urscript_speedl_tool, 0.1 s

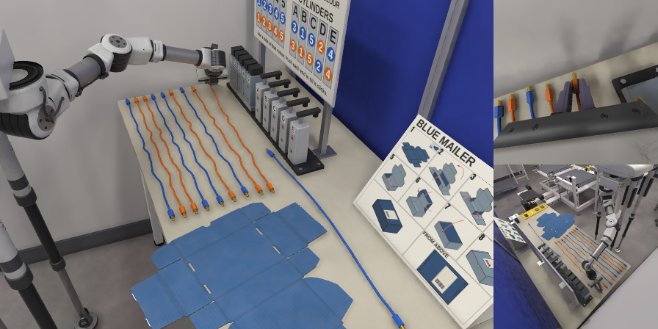R -149 807 1523, -20 70 68, 96 1 27, 14. Base. Camera 847, 0 63 78, 100 0 0

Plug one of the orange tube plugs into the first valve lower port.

speedl(in_tool([0.061, 0.005, -0.079, -0.50, 0.01, 0.48]), a=5)
rq_move(255)
set_base([0.000, 0.000, 0.00])
